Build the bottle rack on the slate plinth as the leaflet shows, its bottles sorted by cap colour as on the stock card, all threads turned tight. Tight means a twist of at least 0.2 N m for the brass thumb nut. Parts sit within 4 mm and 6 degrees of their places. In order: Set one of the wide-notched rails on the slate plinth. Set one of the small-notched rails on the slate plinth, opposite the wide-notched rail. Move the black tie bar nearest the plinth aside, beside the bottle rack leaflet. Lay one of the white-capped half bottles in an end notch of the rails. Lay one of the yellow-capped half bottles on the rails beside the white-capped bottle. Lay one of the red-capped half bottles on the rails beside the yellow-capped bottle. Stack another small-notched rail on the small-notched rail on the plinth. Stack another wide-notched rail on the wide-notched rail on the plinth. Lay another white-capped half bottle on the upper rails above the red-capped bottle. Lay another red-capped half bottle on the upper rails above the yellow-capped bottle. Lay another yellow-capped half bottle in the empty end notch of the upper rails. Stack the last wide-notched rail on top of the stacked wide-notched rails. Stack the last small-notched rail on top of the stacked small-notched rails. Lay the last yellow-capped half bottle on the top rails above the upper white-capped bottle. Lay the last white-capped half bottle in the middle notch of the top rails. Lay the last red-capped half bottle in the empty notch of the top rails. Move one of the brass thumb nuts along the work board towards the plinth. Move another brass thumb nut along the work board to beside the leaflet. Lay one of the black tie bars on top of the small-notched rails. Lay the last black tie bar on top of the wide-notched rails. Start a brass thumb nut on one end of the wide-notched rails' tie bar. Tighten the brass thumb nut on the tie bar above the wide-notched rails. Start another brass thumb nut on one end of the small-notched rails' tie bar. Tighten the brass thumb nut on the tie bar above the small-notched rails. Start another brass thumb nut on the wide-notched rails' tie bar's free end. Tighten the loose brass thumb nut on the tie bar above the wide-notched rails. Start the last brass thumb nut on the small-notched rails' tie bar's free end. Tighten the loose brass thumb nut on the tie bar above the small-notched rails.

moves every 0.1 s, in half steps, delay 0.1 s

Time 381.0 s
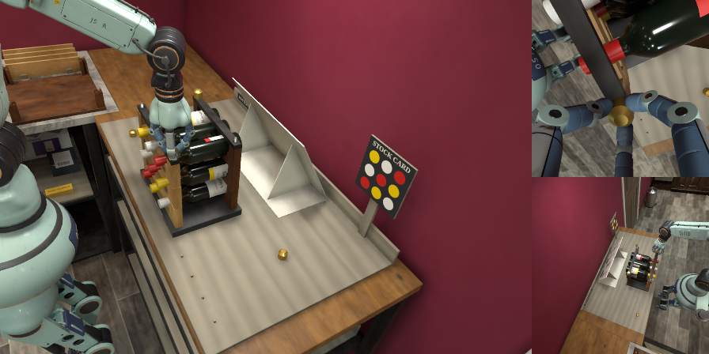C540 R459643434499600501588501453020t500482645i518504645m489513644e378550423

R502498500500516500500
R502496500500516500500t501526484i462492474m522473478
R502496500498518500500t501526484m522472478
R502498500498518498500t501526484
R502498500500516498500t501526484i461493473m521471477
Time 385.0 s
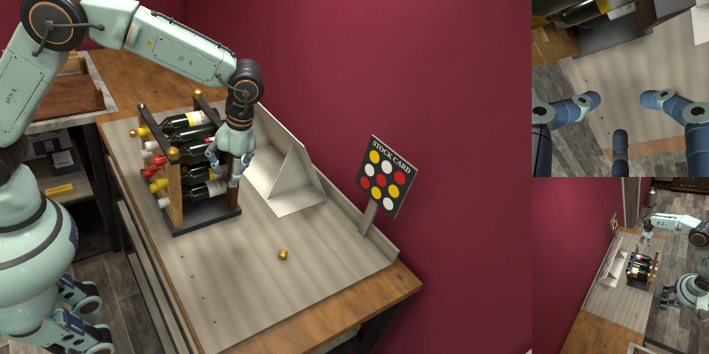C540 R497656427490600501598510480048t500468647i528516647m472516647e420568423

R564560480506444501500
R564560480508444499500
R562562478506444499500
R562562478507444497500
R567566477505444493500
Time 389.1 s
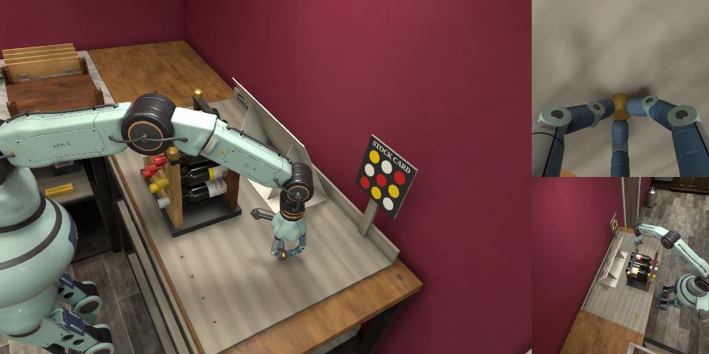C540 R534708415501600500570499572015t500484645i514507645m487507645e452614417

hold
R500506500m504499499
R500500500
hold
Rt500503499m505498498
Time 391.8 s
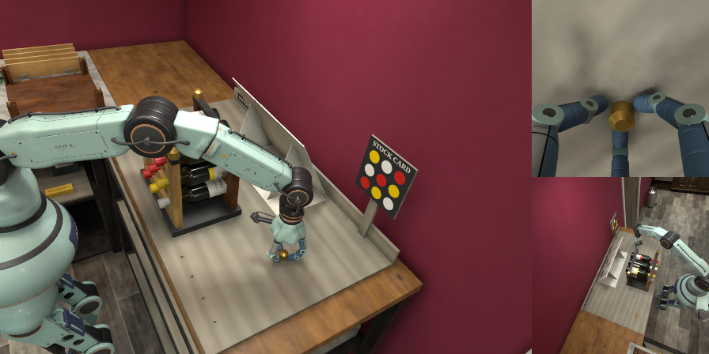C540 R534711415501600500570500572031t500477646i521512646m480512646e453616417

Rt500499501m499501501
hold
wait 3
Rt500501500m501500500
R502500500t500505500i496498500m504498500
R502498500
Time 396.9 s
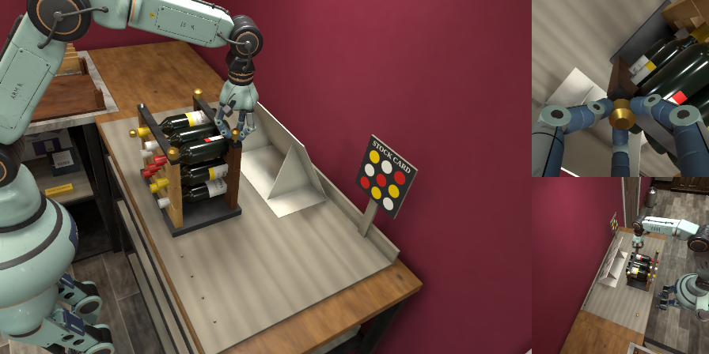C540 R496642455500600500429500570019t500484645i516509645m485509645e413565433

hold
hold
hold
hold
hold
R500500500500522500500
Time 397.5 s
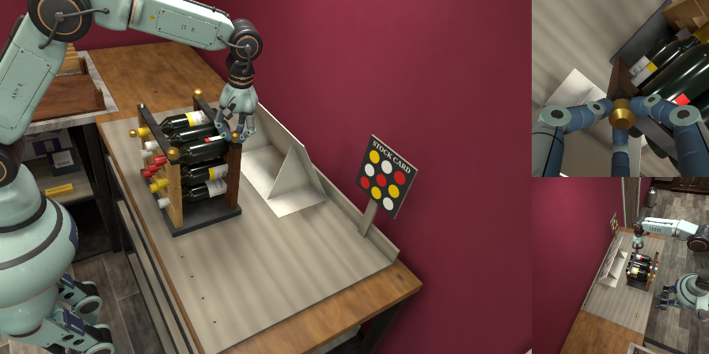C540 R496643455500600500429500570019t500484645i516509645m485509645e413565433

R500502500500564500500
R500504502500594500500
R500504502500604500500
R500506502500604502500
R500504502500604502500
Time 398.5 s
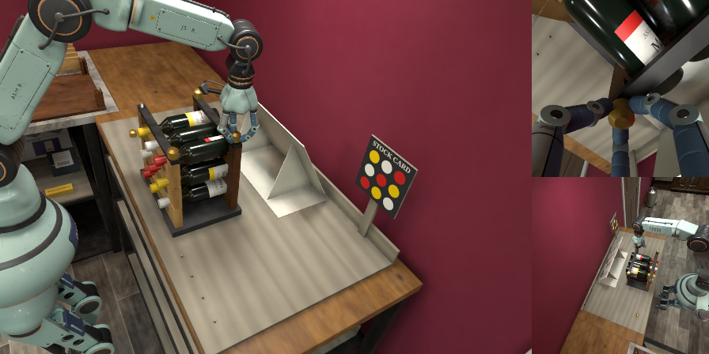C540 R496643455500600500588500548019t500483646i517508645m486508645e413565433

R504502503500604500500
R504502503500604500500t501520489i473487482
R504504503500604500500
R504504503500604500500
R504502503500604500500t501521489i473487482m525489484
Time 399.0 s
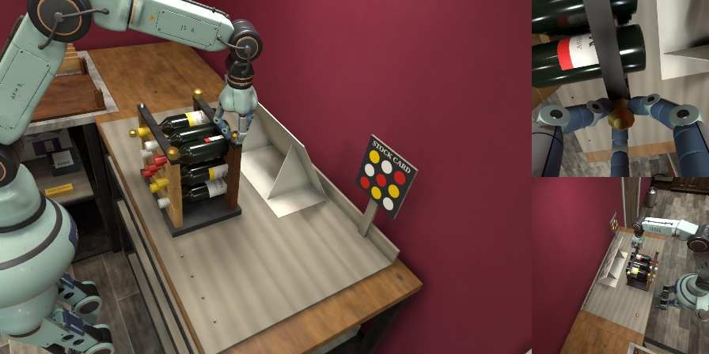C540 R496643455500600500593500464019t500483646i516508645m485508645e413565433

R504502503500606500500t501521489
R506504501500604498500t501521489
R506504501498602498500t501521489
R504502501500604500500t501521489
R506502499500604500500
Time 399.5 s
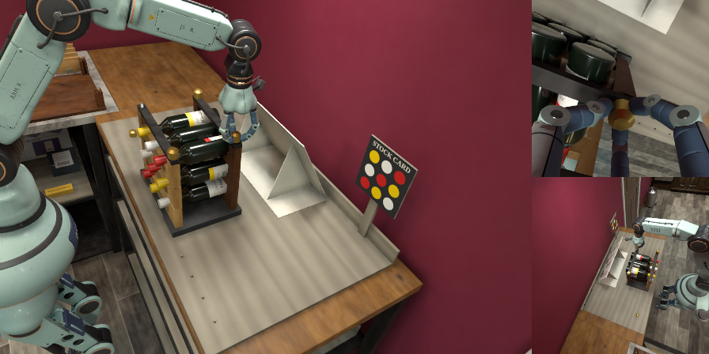C540 R496644456500600500522500403019t500484645i516509645m485509645e413565433

R504504499500604500500
R504502499500604500500
R504502499500606500500t501519489i475486482
R502502498498604500500
R502504498498604500500
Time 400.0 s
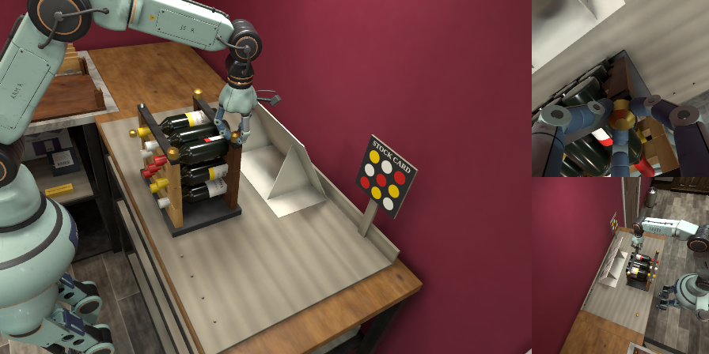C540 R496644456501600500432500426019t500484645i516509645m485509645e413565433

R502504498500582500500
R503502496500540500500t501519489i473485481m526487483
R501502496500510500500t501520489i472484480m527486482
hold
hold
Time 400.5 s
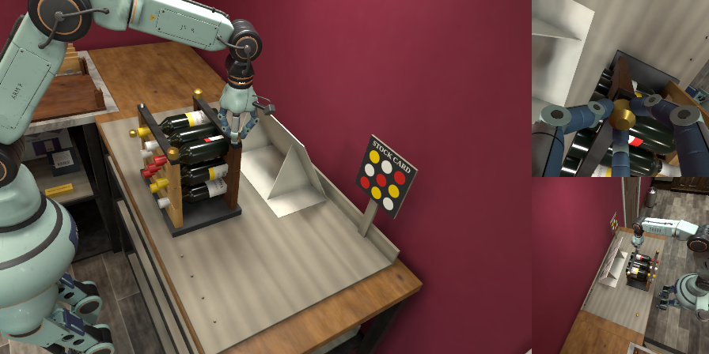C540 R496644456501600500410501456019t500484645i516509645m485509645e413565433

R500500498500500500500
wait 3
R500502498500498500500t500513494i482490490m517491491
R500504498500496500500t500502499i497498499m503498499
R500504498500492500500t500498500i501501500m499501500
R502504498500484500500t500497500i503502500m497502500
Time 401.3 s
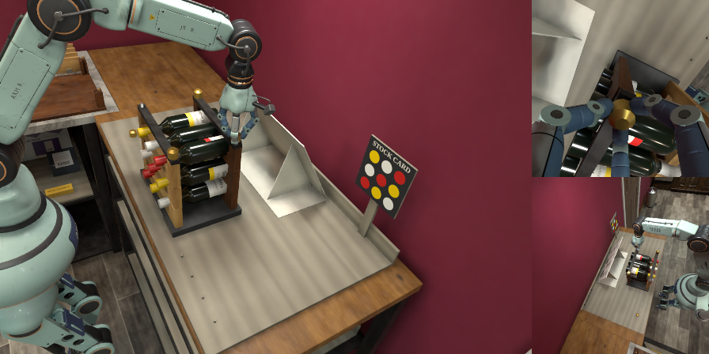C540 R496644456501600500412501453023t500482646i518510645m483510646e413565433

R502504498500450500500t500493500i506504500m494504500
R500502498498412500500t500491500i508504501m493505500
R500500500498394500500t500493501i504502501m494504500
R500500500500390500500m497502501
R500500500500388500500m499500501
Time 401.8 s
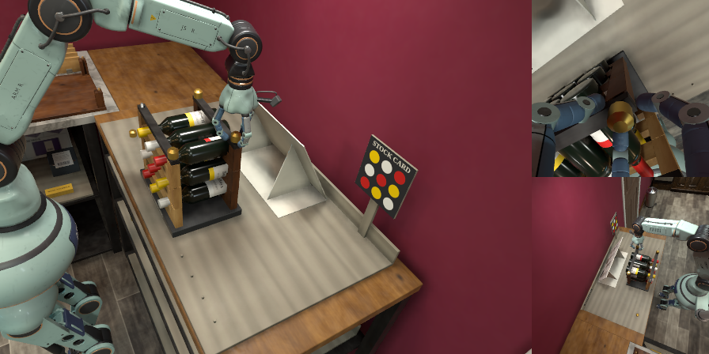C540 R496644455501600500466500406040t500473646i524514646m475515646e413565433

R500500500500388500500
R500500500500390500500
R500500500500392500500
R500500500500392500500
R500500500500390500500
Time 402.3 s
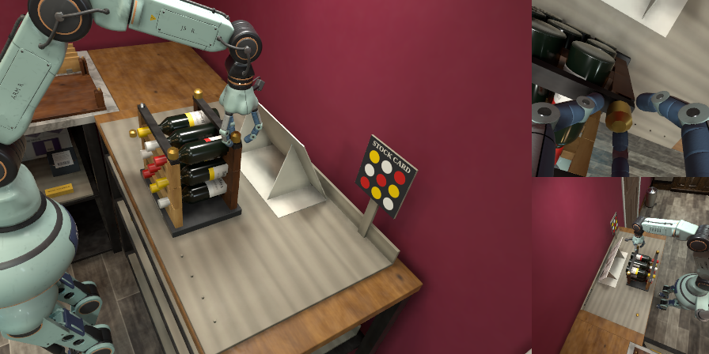C540 R496644455501600500563499423040t500472647i524514646m475514647e413565433

R500500500500390500500
R500500500500392500500
R500500500500392500500
R500500500500392500500
R500500500500388500500
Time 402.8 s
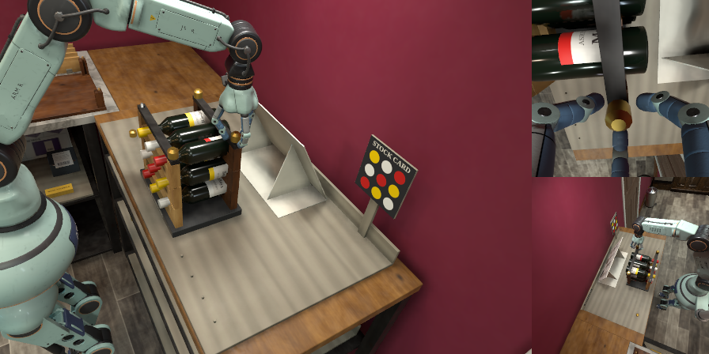C540 R496644455501600500599499513040t500472647i524514646m475514647e413565433

R500500500500390500500
R500500500500392500500
R500500500500390500500
R500500500500392500500
R500500500500392500500
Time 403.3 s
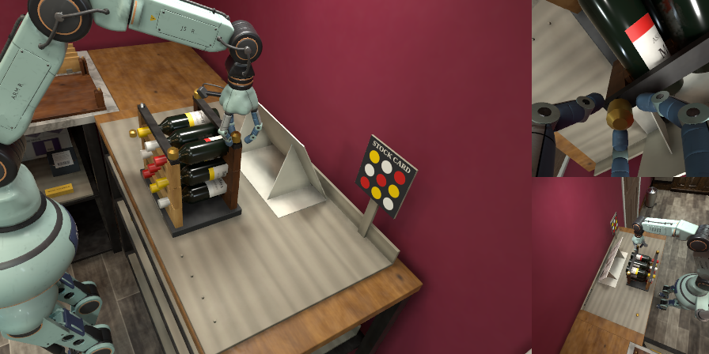C540 R496644455500600500540499591040t500472647i524514646m475514647e413565433

R500500500500390498500
R500500500500390498500
R500500500498392500500
R500500500498390500500
R500500500500390500500
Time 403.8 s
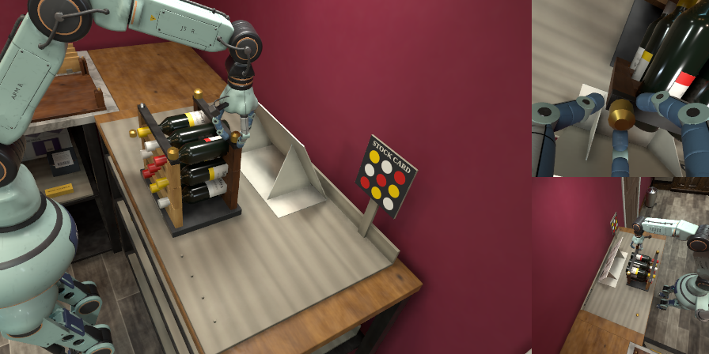C540 R496644455500600500435500576040t500472647i524514646m475514647e413565433

R500500500500392500500
R500500500500390500500
R500500500500396500500
R498494498500420500500
R499490496500450500500
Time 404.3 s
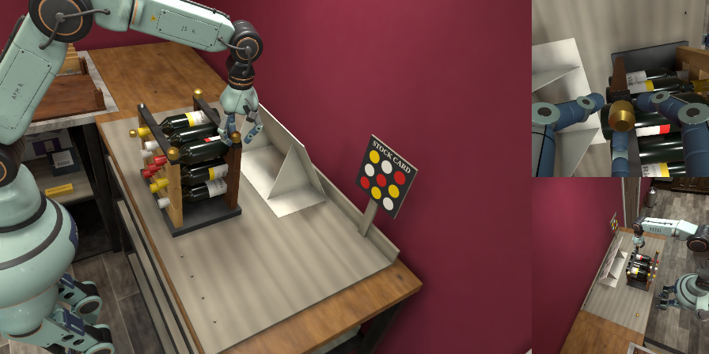C540 R496643455500600500400500499040t500472647i524514646m475514647e413565433

R498492498500476500500
hold
R500500500
hold
Rt500506500i496497501m506497500
Rt500504499i497498499m505498498
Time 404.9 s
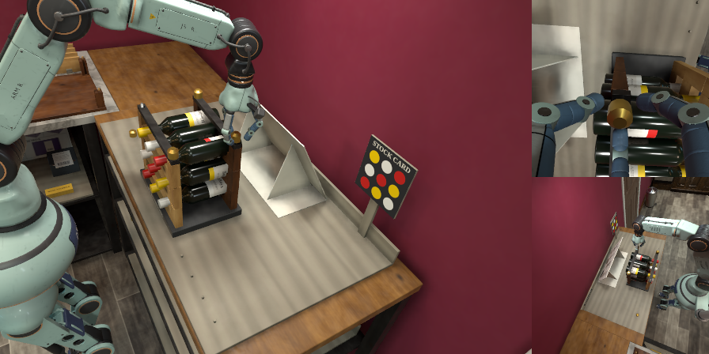C540 R496643455500600500400500493037t500474647i523513647m476513647e413565433

R500498502500502500500t500514495i483490493m518490492
R500498502500504500500t500504500i496498500m504497500
R500500502500504498500i499500502m497502502
R500500500500508500500t500507497i489495495m511493494
R500500500500520500500t500520489i474485482m526484482
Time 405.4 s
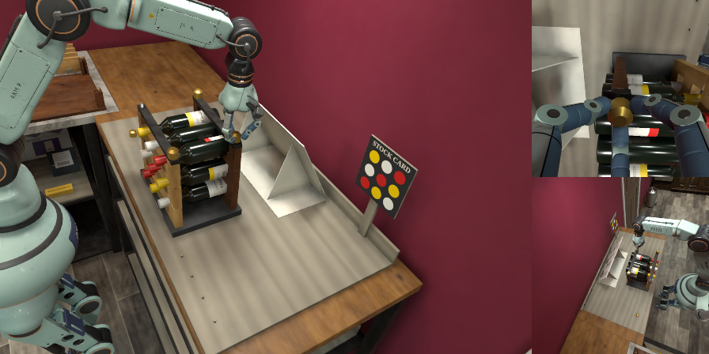C540 R496642455500600500400500497023t500481646i516509646m483510646e413564433

R500500500500554500500t500522487i472484479m528483480
R500498500500590500500t500518490i476486483m524486484
R500498500500608500500i475487483
R500498500500612500500t500521488i472486480m527484481
R500498500500612500500t500523485i469484475m530481477
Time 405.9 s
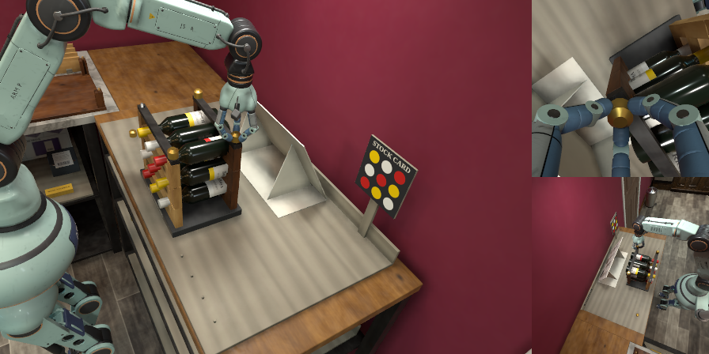C540 R496643455500600500427500568020t500482645i516508645m484510645e413564433

R502498500500612500500t500526483i466482471m533480473
R502498500500612500500
R502498500500612500500
R502498500500612500500m532479474
R502498500500612500500
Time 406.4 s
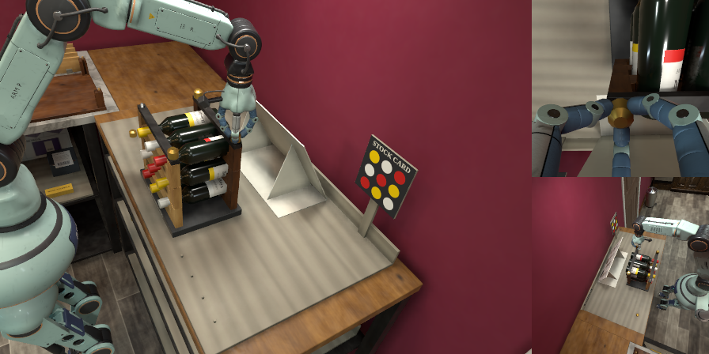C540 R496643455500600500523500597019t500483644i516507644m485510645e413564433

R502496500500610500500
R502496498500612500500i465484471
R502498498500614498500
R502498498500612498500
R502498498500612500500
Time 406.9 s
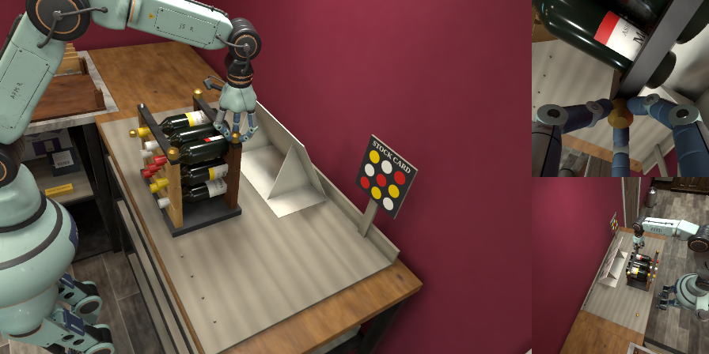C540 R496643455501600500595499530019t500483644i516507644m485510645e412564433

R502498498500612500500
R502496498500612500500
R501496496500612500500
R501498496500612500500
R501498496500612500500
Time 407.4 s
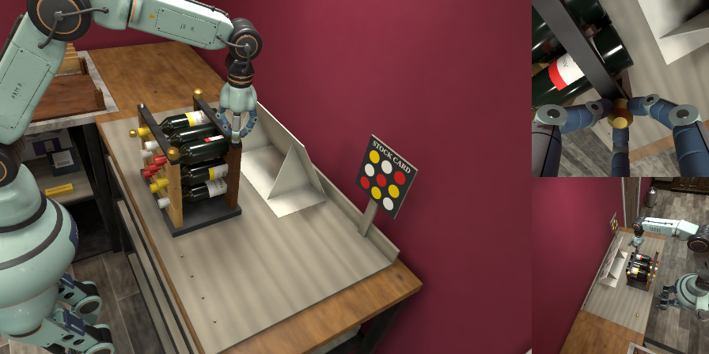C540 R496643456500600500574499433019t500483644i515507644m484510645e413565433

R501496496500612500500
R498496498500610500500
R498496498500614500500i465485471m532480474
R498496498500614500500
R498496498500610500500
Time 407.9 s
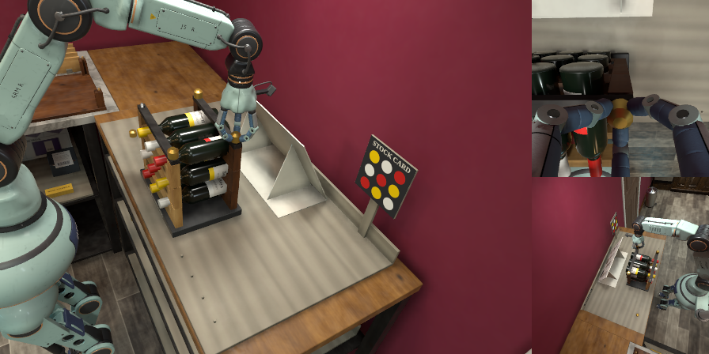C540 R496643455500600500480500402019t500483644i515508644m484509645e413565433

R498496498500612500500
R498496498500612500500
R498496500500604500500
R498496500500566500500
Rm534482475
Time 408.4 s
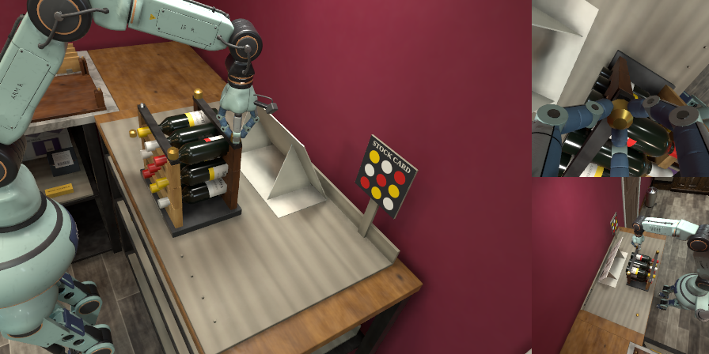C540 R496643455500600500411500455019t500483644i514509644m483508645e413564433

hold
hold
Rt500513493i481490488m519490489
R498496502500498500500t500499500i500499500m500499500
R498498502500494500500t500498500i502501500m499501500
R498498502500486500500t500497500i503502500m497502500
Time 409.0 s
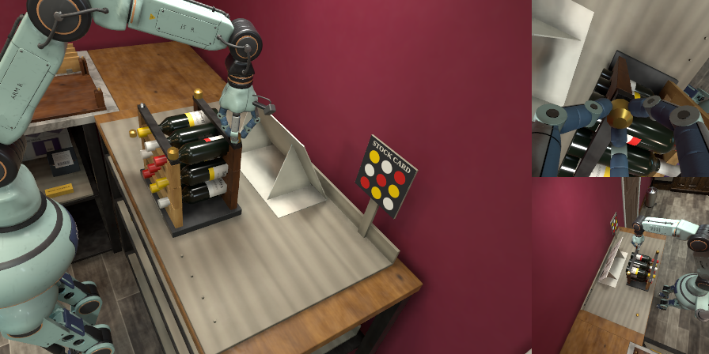C540 R496643455501600500411501454024t500480644i517510645m481509646e413564433

R500500500500450500500t500497500
R500500500500412500500
R500500500500394500500
R500500500500390500500t500498501i503502501m498502500
R500500500500392500500t500496502i505502502m497503501
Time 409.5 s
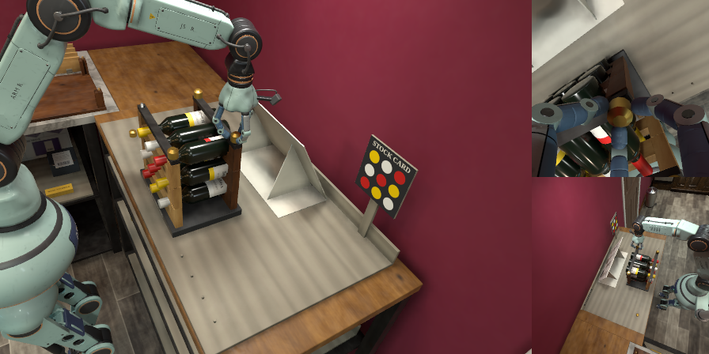C540 R496643455500600500466500406030t500477645i518512645m479511646e413565433

R500500500500390500500t500496502i505502502
R500500500500390498500t500497501i504501501
R500500500500390498500t500498500
R500500500500392500500
R500500500500392500500t500499500
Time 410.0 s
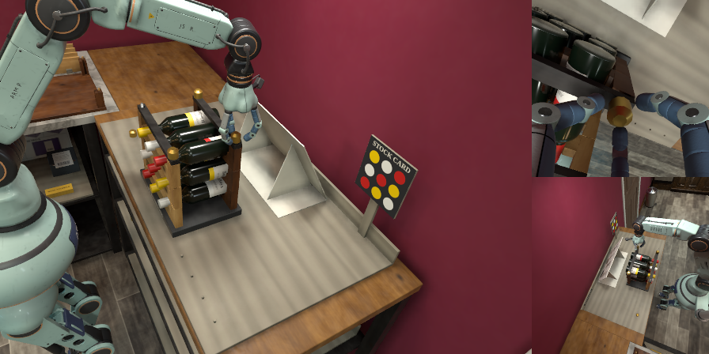C540 R496643455501600500563499422039t500473646i524513646m476513647e413564433

R500500500500392500500
R500500500500390500500
R500500500500390500500
R500500500500392500500
R500500500500392500500
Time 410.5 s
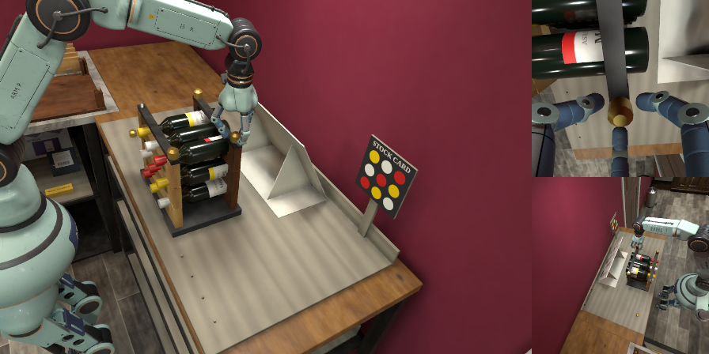C540 R496643455501600500598499522039t500472646i524513646m476513647e413564433

R500500500500390500500
R500500500500390498500
R500500500500392498500
R500500500498390500500
R500500500498390500500
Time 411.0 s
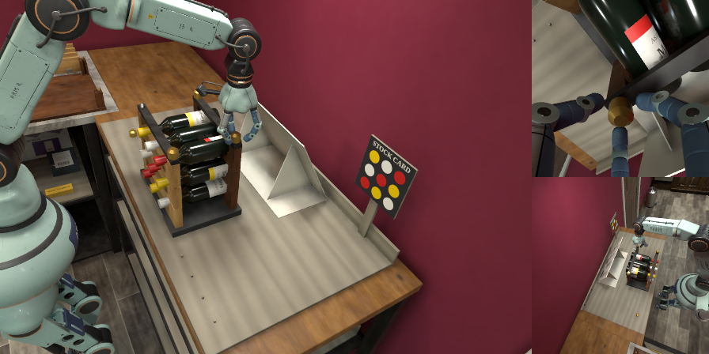C540 R496643455501600500532500595039t500472646i524513646m476513647e413564433

R500500500500390500500
R500500500500390500500
R500500500500390500500
R500500500500390500500
R500500500500392500500
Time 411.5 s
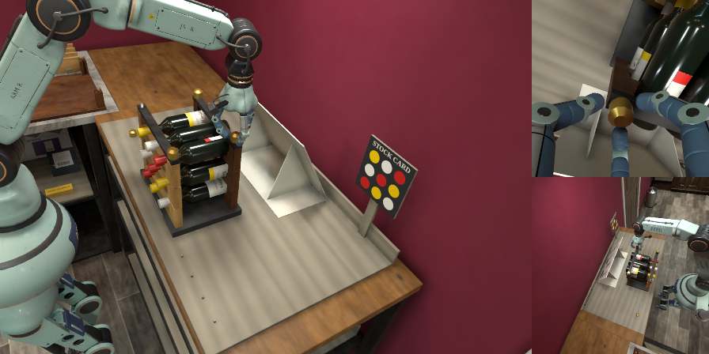C540 R496643455500600500443500582039t500472646i524513646m476513647e413564433

R500500500500392498500
R500500500500390498500
R500498500500394500500
R500500498500422500500
R500502498500450500500
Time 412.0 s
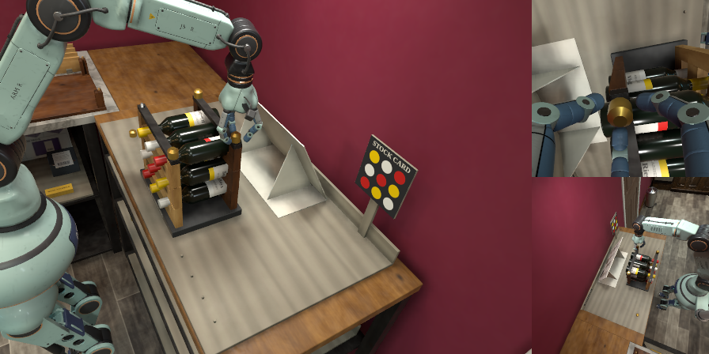C540 R496643455500600500400500505039t500472646i524513646m476513647e413565433

R500502498500476500500
R500500500500492500500
hold
hold
Rt500505500i495498500m505497500
R500498502500502500500t500503500i497498499m504498499
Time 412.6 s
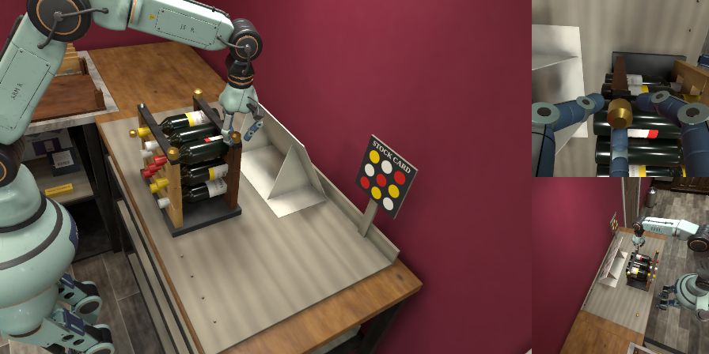C540 R496643455500600500400500494039t500473646i524513646m476513647e413565433

R500498502500504500500t500513495i484491492m517491492
R500500502500506500500t500504500i497498500m504498500
R500500500500508500500i503502503m497502502
R500500500500518500500t500505498i492496497m509495496
R500502500500554500500t500518490i476486485m525486484
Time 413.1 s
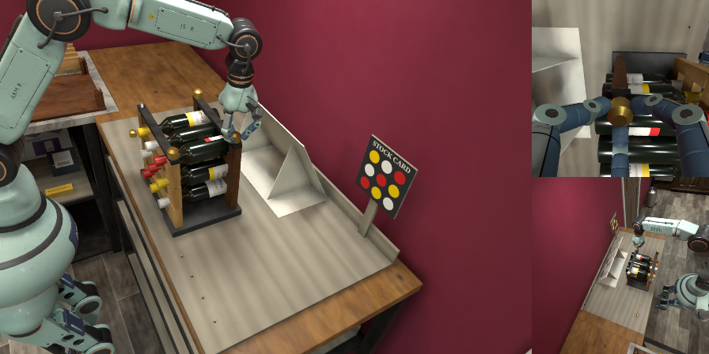C540 R496643455500600500400500502024t500480646i517510646m483510646e413564433

R500500500500590500500t500524485i470483477m531482476
R500498498500606500500t500519489i475486482m525485482
R500498498500612500500t500522487i472484479m528483479
R500498498500614500500t500524485i469482475m531481475
R500498498500610500500t500525484i467482473m532480473
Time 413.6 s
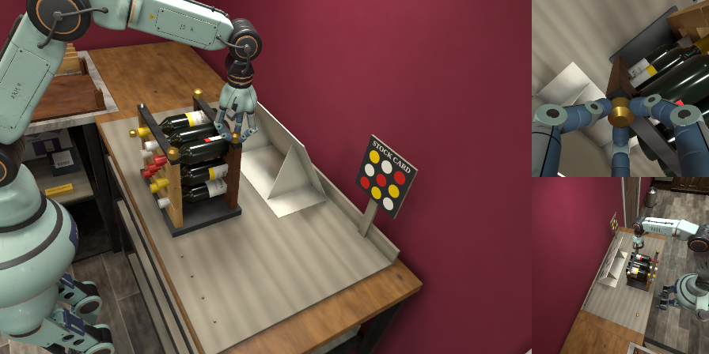C540 R496643455501600500435500576020t500482644i516509644m485509644e413564433

R500498498500612500500
R500498500500612502500
R500498500500610502500i468481473
R500498500500612500500
R500496500500614500500
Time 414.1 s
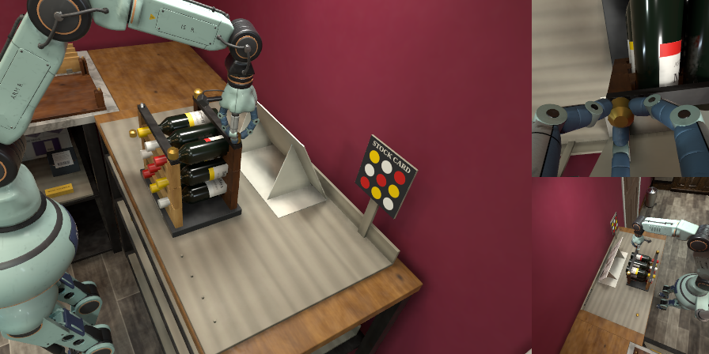C540 R496643455500600500533500594019t500482644i516509644m486509644e413564433

R500496500500610500500
R500498500500610500500
R500498500500610500500
R500498500500612500500
R500498500500612500500
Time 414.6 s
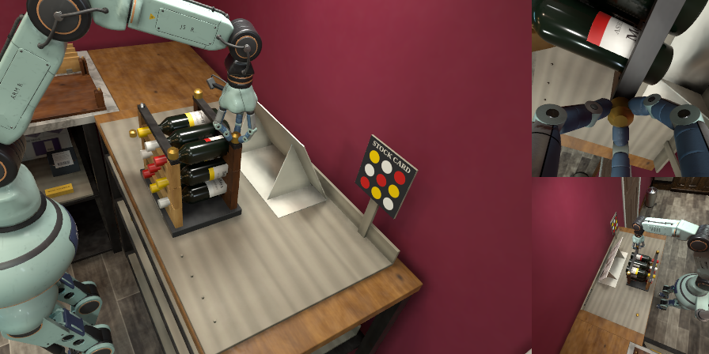C540 R496643455500600499600500510019t500482644i516508644m486509644e413565433

R500498500500612498500
R500498500500612498500
R500498500500610500500
R502498500502612500500
R502498500502612500500
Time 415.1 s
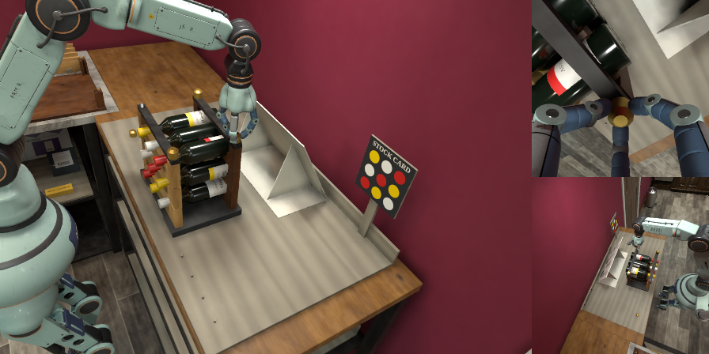C540 R496643455501600499567499425019t500482644i516508644m485509644e413564433

R502498500500612500500
R502498500500612500500
R502498500500612500500
R502498498500612500500
R502498498500612500500
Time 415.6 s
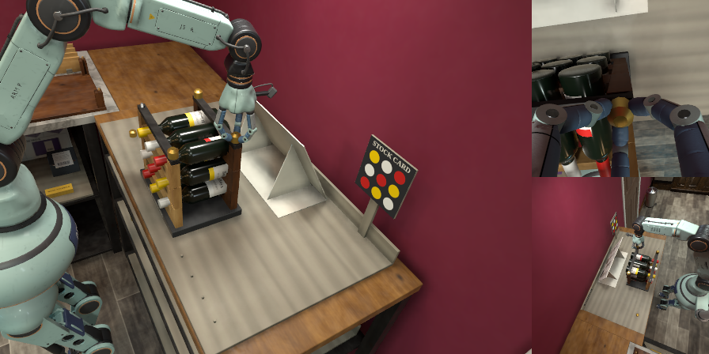C540 R496643455500600500469500405019t500482644i516509644m485509644e413565433

R502498498500612500500
R502498498500604500500
R500498498500564500500
R500498498500524500500
hold
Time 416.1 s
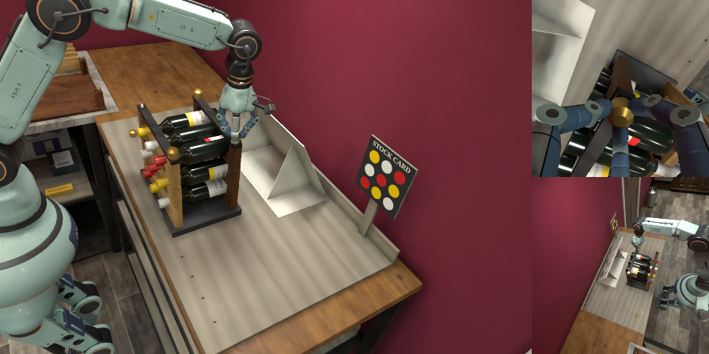C540 R496643455500600500410500456019t500482644i516509644m485509644e413564433

hold
Rt500519490i474485482m525484482
R500498498500496500500t500507497i490495495m509494495
R500498498500494500500t500499500i501500500m499500500
R500498498500484500500t500497500i503501500m498501500
R500498498500448500500t500497500i503502500m498502500
